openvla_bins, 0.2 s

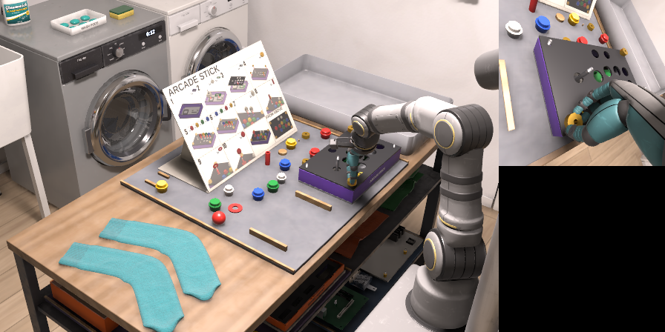R 267 31 1654, -3 93 36, 7 -36 93, 16, tips 13 25 104, 18 54 105, 3 53 105. Base. Camera 1023, 1 -83 -55

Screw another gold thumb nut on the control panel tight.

128 128 128 127 198 175 3 128 125 129 128 130 129 128 129 129 128 128 128
